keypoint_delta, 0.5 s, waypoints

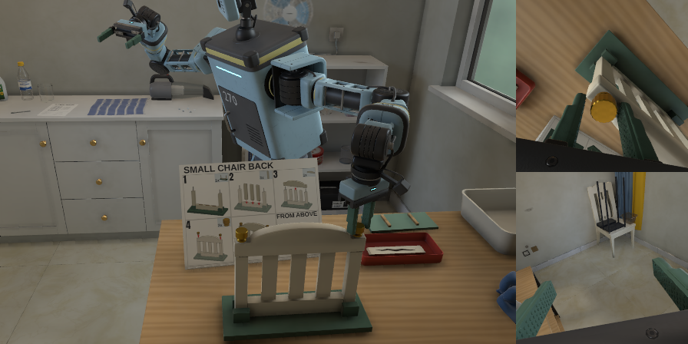R -496 272 1589, -40 29 -87, -92 -9 39, 110. L 247 548 863, 0 100 1, -82 1 -57, 37. Base. Camera 812, 1 43 90, 100 -3 0

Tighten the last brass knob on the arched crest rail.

R500500499500501499500501499 L499503498560499472443500528 B500500500
